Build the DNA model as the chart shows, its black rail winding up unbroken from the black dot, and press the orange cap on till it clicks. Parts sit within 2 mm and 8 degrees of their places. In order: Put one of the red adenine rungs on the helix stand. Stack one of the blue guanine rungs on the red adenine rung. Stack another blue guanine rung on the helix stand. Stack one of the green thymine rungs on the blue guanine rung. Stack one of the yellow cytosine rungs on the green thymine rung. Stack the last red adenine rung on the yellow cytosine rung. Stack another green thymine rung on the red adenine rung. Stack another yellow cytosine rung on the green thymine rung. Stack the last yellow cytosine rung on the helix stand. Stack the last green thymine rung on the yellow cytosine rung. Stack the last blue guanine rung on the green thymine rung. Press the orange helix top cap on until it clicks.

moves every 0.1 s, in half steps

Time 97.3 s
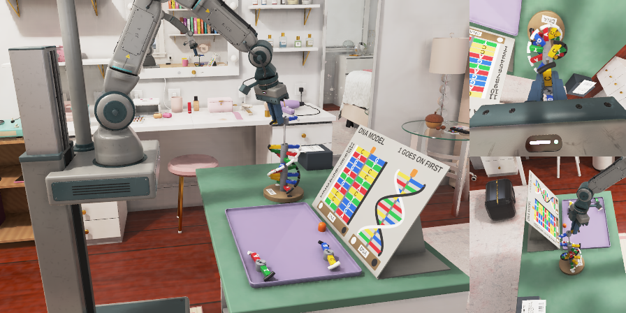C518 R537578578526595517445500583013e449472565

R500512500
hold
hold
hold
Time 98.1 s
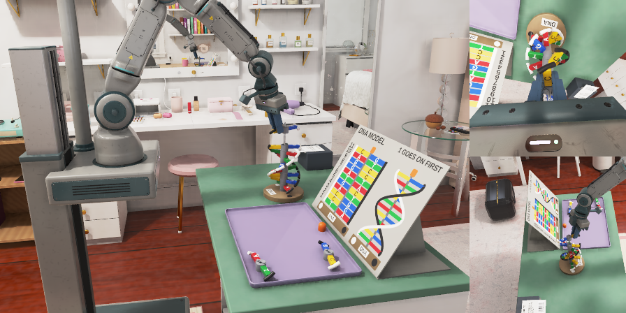C518 R537586578526595517445500583013e453474565

R500556500
R499544498
R499528498
R500518500
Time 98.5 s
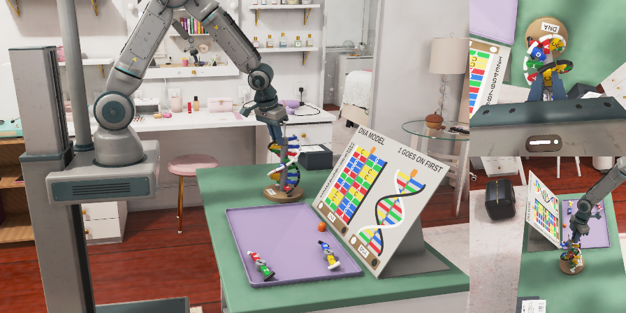C518 R537595578526595517445500583013e459478565

R500510500
hold
R500504500
hold
R500504500500500500513
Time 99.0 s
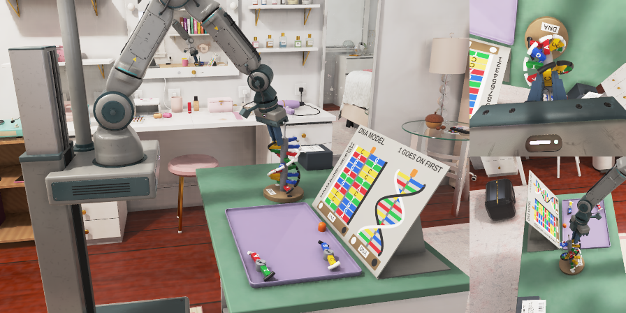C518 R537596578526595517445500583013e459478565

R500502500
hold
hold
R500500500
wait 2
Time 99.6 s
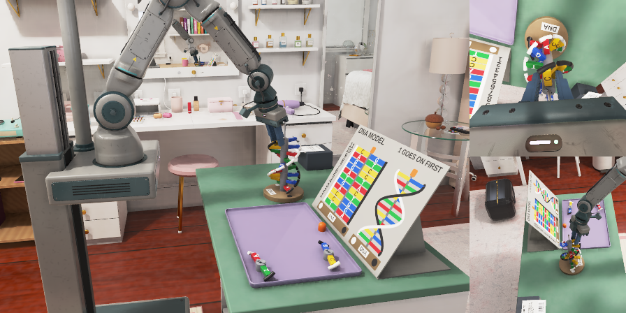C518 R537596578526595517445500583026e459478565

hold
R497474499
R492448492500498500500
R470438465500490500500
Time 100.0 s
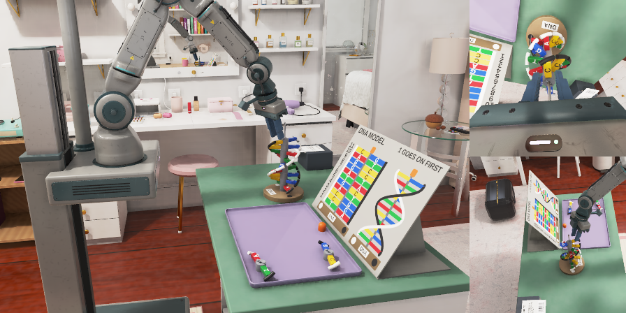C518 R535588577526595518443500582026e455475564

R450446437500482500500e434466471
R447460414500476500500e442474466
R455476404498472501500e461484460
R469494396499470503500
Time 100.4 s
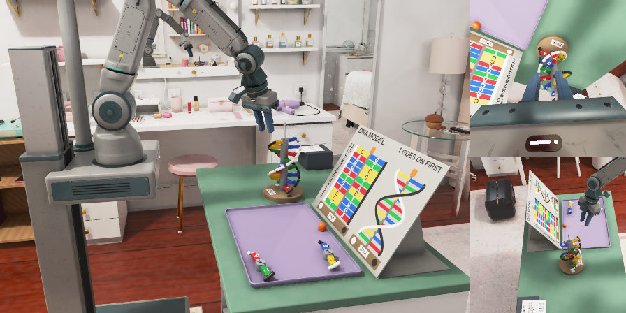C518 R525580558522595522429501571026e444470557

R474504392501468502500
R480514391500468500500
R484520390500470500500
R488528390500470500500
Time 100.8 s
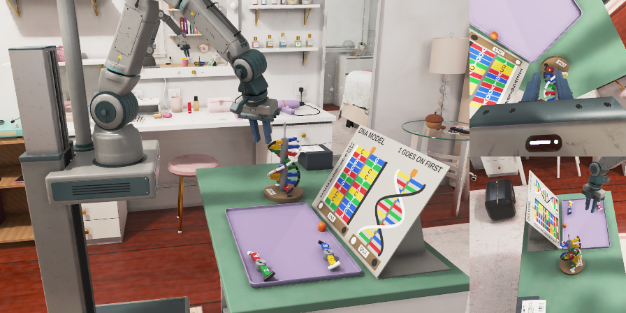C518 R521582537517595527416500555026e447472547

R491534391498470501500
R495538394497470499500
R495540396499470498500
R497544395500470500500
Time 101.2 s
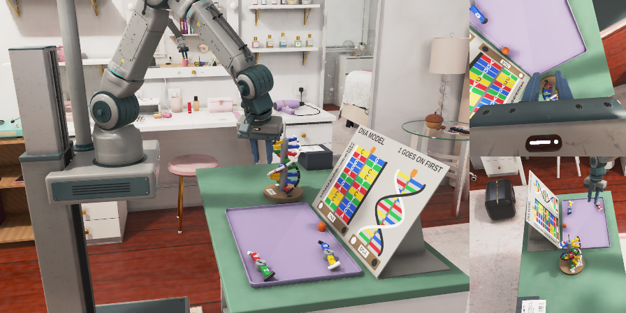C518 R519591511510595530405500531026e456478535

R497548395500470500500
R499554399498470501500
R497556399497470499500e540556440
R498560403499470498500
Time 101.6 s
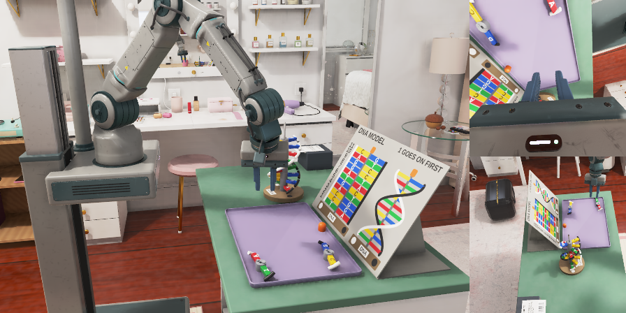C518 R518600492503595531401500512026e466490520

R497562406500470500500
R497566406500470500500
R497570410497470499500
R495570422497470499500
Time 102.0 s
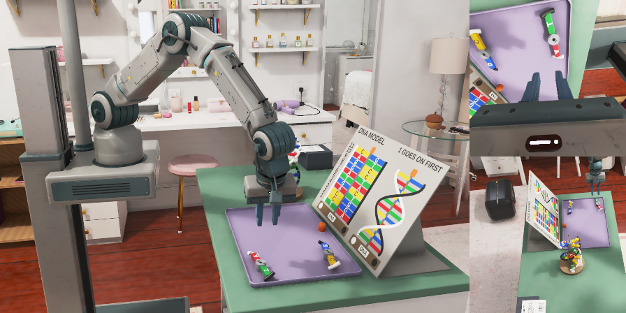C518 R517616469495595531401500485026e472507506

R494564435499470498500
R494554450499476498500
R494540466497482499500
R497522484498488501500
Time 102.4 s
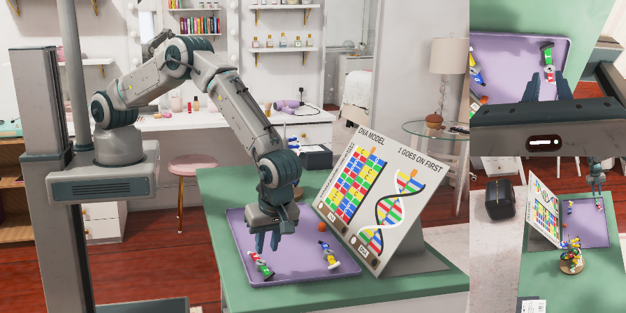C518 R516626460490595530405500469026e474519497

R500508496500496500500
hold
hold
R498532501
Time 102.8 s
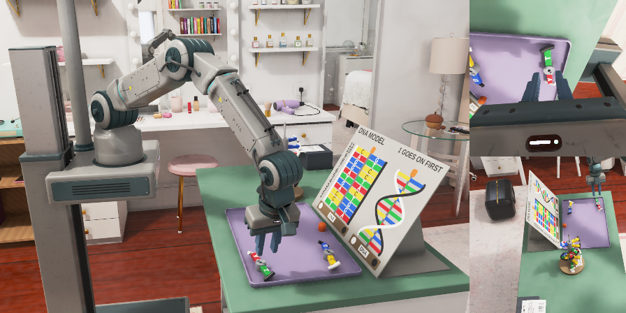C518 R516627459490595530405500468026e474521497

R496560502
R498564501
R501548502e513526499
R501534502
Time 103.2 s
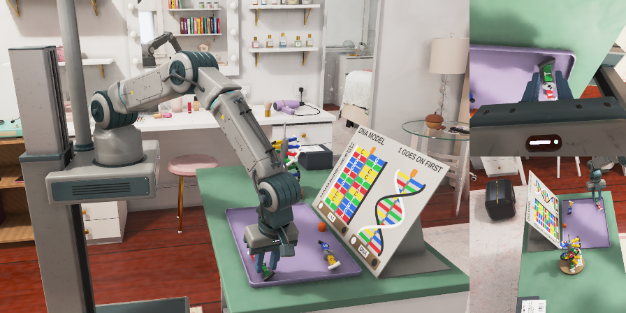C518 R515639460490595530405500468026e477528495

R500524500
R499514498
R500506500
hold
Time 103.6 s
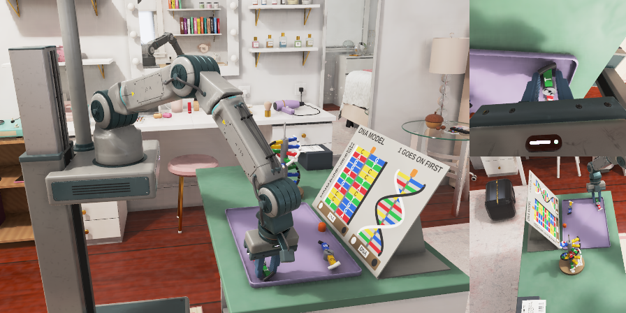C518 R515641460490595530405500468026e477530494

R500502500500500500474
hold
hold
hold
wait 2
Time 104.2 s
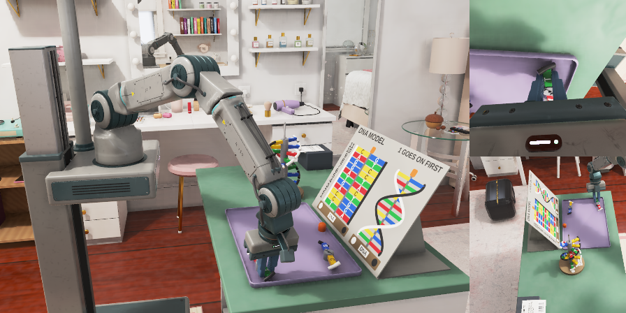C518 R515641460490595530405500468013e477530494

R500474500
R501444502
R500418506500504500500
R502404514500508500500
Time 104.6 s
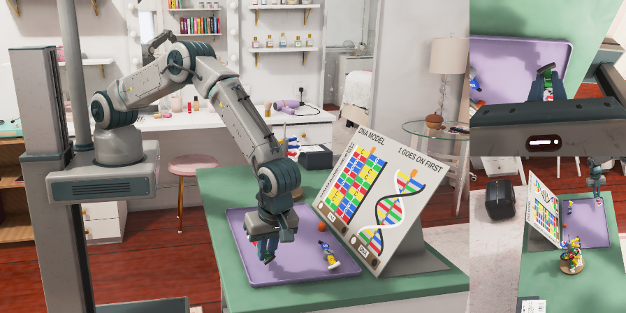C518 R516628460491595530405500470013e475522496

R506398526500512500500
R507402538501512502500
R509408548501512502500
R511412556501514502500e484430555
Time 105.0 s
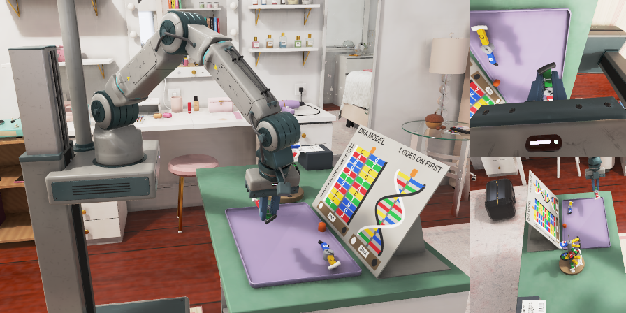C518 R518606469493595530402500479013e471506505

R512416564502514499500e484434559
R515422572502512499500e478438557
R517428575501512502500
R516432580501514502500
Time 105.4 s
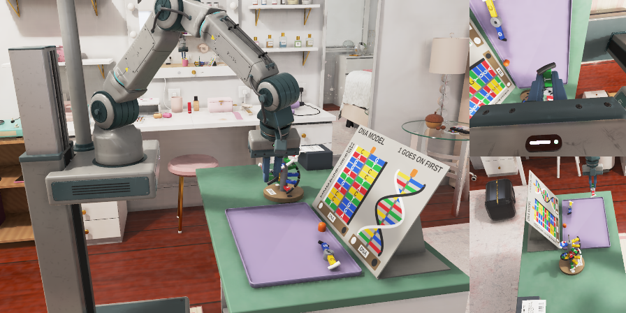C518 R521589485496595531401500489013e467493517

R518438584500514500500
R517440586500514500500
R517444588502514499500
R519450592503512501500
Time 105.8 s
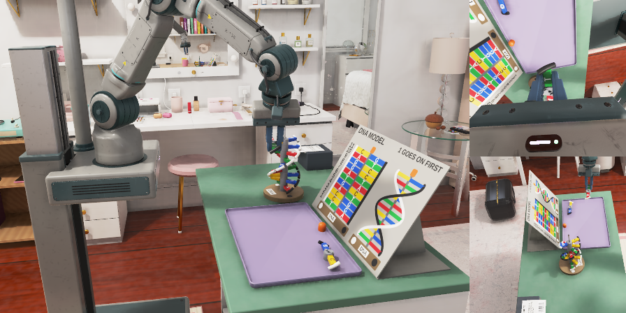C518 R525576503500595531400500500013e461483529

R518454594501512502500
R519458596500512500500
R519462598502514499500
R519466598502514499500
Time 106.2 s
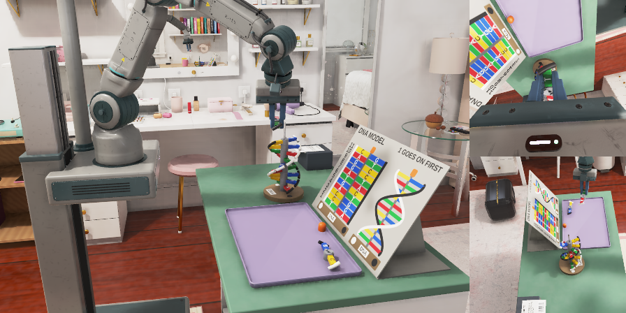C518 R529568522503595531400500509013e455476539

R521470597500512500500
R520472600500512500500
R519476603501514502500
R521480602503514501500
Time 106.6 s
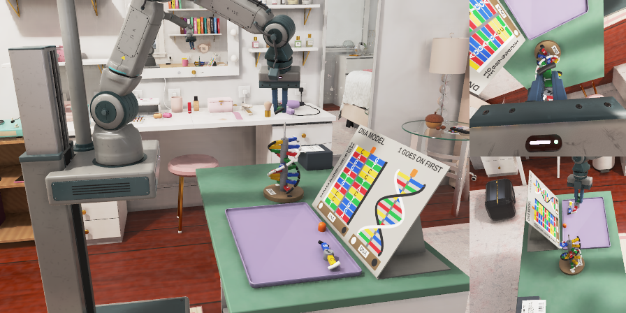C518 R534561546506595530402500520013e451473548

R522484604502512499500
R522488604500512500500
R519494596500514500500
R518498584500514500500
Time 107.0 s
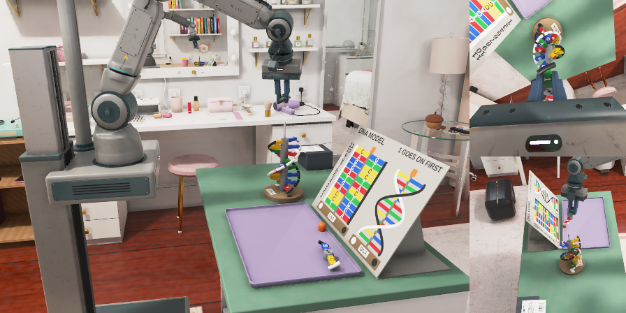C518 R539558568509595530405500530013e451473554

R514500564502512499500
R509502546502508499500
R504504524500504500500
hold
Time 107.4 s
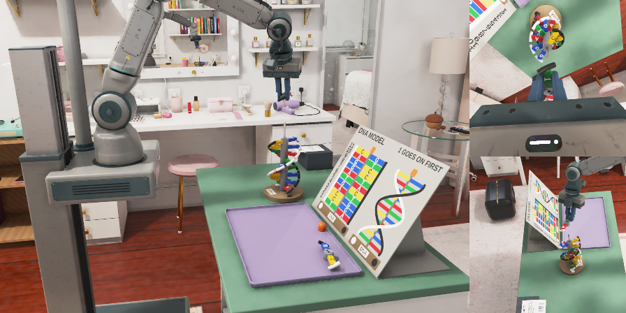C518 R541559576511595529406500535013e451473558

hold
hold
hold
R498532496e505504507
